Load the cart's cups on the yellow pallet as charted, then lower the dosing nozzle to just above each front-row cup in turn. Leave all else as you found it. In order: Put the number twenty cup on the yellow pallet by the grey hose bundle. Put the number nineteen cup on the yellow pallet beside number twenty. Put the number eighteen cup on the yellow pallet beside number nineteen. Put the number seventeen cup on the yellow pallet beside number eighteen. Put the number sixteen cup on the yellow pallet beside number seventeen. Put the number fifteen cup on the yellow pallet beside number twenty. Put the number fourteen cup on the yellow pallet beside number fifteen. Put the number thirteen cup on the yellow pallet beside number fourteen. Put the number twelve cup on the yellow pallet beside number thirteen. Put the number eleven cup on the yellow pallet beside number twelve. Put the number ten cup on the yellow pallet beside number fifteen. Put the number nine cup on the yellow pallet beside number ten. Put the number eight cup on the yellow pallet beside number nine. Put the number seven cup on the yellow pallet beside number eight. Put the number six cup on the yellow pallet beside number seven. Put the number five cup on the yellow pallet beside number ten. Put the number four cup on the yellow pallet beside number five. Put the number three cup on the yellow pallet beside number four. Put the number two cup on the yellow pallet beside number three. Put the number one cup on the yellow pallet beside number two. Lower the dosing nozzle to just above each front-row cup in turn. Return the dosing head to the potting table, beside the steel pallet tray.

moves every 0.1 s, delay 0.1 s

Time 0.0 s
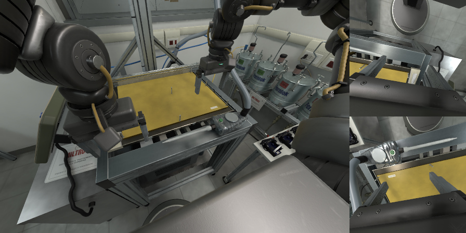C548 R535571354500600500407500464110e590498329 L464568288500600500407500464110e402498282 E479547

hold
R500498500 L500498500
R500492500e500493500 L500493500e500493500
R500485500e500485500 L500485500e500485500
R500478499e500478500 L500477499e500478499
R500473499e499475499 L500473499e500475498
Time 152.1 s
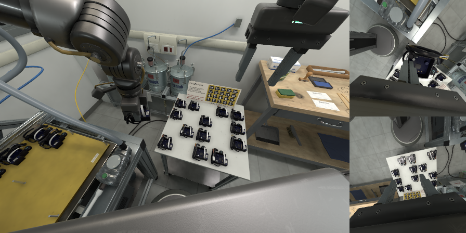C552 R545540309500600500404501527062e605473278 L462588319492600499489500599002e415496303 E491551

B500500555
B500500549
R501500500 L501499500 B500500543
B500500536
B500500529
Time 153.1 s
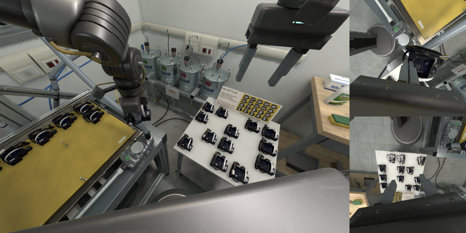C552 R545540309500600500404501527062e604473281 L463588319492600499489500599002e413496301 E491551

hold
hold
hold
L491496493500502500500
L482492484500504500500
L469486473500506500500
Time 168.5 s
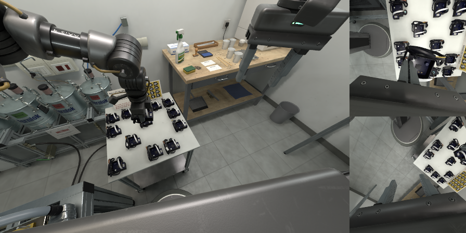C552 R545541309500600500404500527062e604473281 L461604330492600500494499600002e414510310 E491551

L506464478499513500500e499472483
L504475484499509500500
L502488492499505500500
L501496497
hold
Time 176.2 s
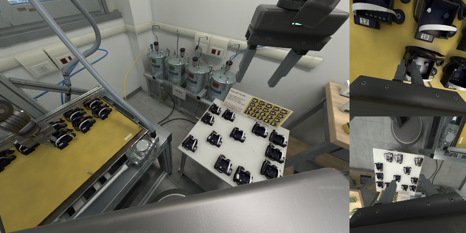C552 R545541309500600500404500527062e604473281 L340642320494600505560500580016e344546261 E491551

L500491500
L500480501500500501500
L501463501
L502448501
L512443501
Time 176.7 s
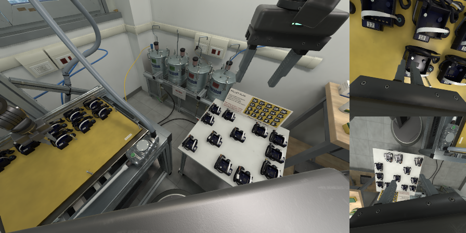C552 R545541309500600500404500527062e604473281 L340635320493600505560500580014e344543260 E491551

L525449500499499500500e504470499
L544462501499497500500e508467506
L560475501499495500500e512470514
L569484501499495500500e514477520
L572487501499495500500e519474526
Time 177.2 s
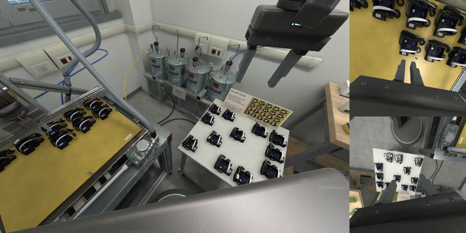C552 R545541309501600500404501527062e604473281 L356613320492600505557500582014e346529260 E491551

L572487501499495499500e523474531
L572487500500495499500e527478534
L573488501500495499500e533475536
L573488500499494499500e540471538
L573487501499494499500e544473538
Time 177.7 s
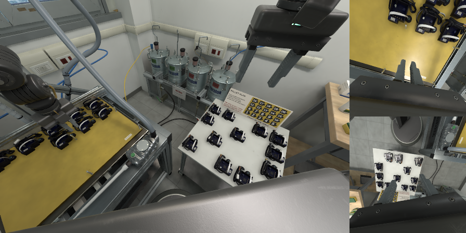C552 R545541309501600500404501527062e604473281 L391606321491600505550500587014e358517275 E491551

L573486500500494499500e546478536
L572486500500495499500e549481534
L572484500499495499500e553482532
L572484500499495499500e556483529
L571483500500495499500e558484524
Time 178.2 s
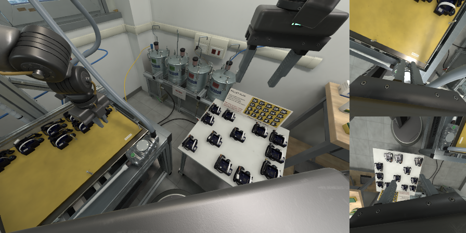C552 R545541309501600500404501527062e604473281 L427599321491600504541500591014e383505293 E491551

L568483499500496499500e556485519
L563483499500496500500e554487514
L549487499500496500500e543491509
L535491499e530494505
L518495499499499499500
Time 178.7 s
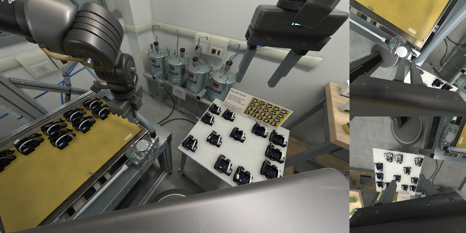C552 R545541309500600500404500527062e604473281 L458591320491600503534500594014e410498302 E491551

L506498500
L500500500
hold
hold
B500500498
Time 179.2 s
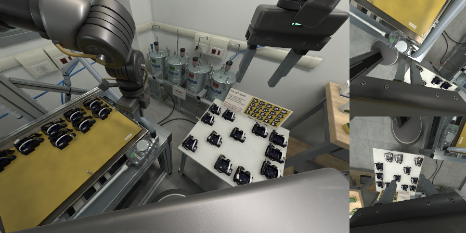C552 R545541309500600500404500527062e604473281 L464589320491600502533501594014e414497302 E491551

B500500490
B500500478
B500500465
R502500499 L502500500 B500500453
R503500499 B500500442
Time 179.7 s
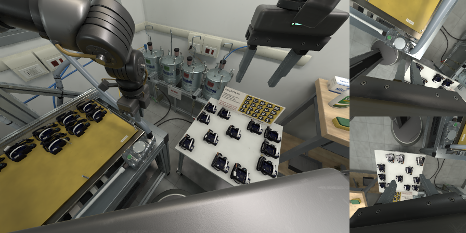C552 R545541309501600500404501527062e605473281 L464590320492600502533501594014e414497302 E491551

L502499500 B500500435
B500500430
B500500426
L500500500 B500500426
B500500427
